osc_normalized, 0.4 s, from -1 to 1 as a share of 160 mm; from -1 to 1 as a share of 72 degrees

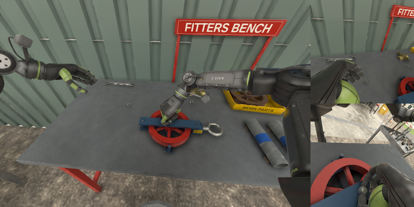R 446 -122 55, -3 1 -100, -43 90 2, 7, tips 13 31 107, 18 61 109, 7 44 63, -10 43 56, -22 42 51. L 534 210 240, -12 -66 -74, -98 20 -1, 61, tips 15 -9 125, 21 -85 126, 4 -85 125, -12 -85 122, -27 -87 109. Base. Head -7 42. Camera 106 -10 495, 74 -9 -67, -12 -99 0

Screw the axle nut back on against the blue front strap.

[0.020, 0.004, 0.039, -0.002, -0.009, -0.013, 0.59, -0.017, -0.101, 0.025, -0.010, 0.114, 0.020, 0.000, -0.004, 0.025, 0.001, -0.005, 0.014, -0.002, -0.003, 0.012, 0.002, 0.002, -0.001, 0.000, 0.000, 0.000, -0.27, 0.000, 0.000, 0.000, 0.000, 0.000, 0.000, 0.000, 0.000, 0.000, 0.000, 0.000, 0.000, 0.000, 0.000, 0.000, 0.000, 0.000, 0.000, 0.000, 0.000]
